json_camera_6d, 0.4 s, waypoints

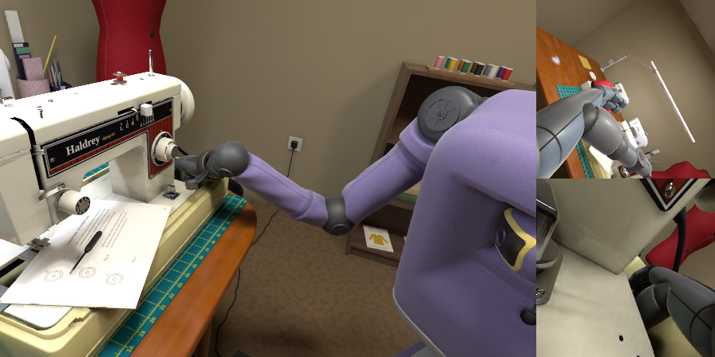R -215 22 763, -38 69 61, -65 -67 36, 22, tips 17 23 105, 26 61 107, 7 61 107. L 166 -41 41, -48 -62 63, 88 -31 37, 83, tips 17 11 104, 26 -92 107, 7 -92 107. Camera 447, 14 -87 -47
{"right": {"position": [-0.215, 0.022, 0.763], "rotation": [-0.660, 0.257, -0.706, -0.647, -0.672, 0.360], "gripper": 0.022, "thumb": [0.017, 0.023, 0.105], "index": [0.026, 0.061, 0.107], "middle": [0.007, 0.061, 0.107]}, "left": {"position": [0.166, -0.041, 0.041], "rotation": [0.034, -0.725, -0.688, 0.879, -0.307, 0.366], "gripper": 0.083, "thumb": [0.017, 0.011, 0.104], "index": [0.026, -0.092, 0.107], "middle": [0.007, -0.092, 0.107]}}

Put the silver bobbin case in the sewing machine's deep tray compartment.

{"right": {"position": [-0.191, 0.008, 0.733], "rotation": [-0.653, 0.266, -0.710, -0.650, -0.677, 0.345], "gripper": 0.025, "thumb": [0.017, 0.019, 0.106], "index": [0.026, 0.060, 0.106], "middle": [0.007, 0.061, 0.106]}, "left": {"position": [0.166, -0.041, 0.041], "rotation": [0.035, -0.725, -0.688, 0.879, -0.306, 0.367], "gripper": 0.083, "thumb": [0.017, 0.011, 0.104], "index": [0.026, -0.092, 0.107], "middle": [0.007, -0.092, 0.107]}}
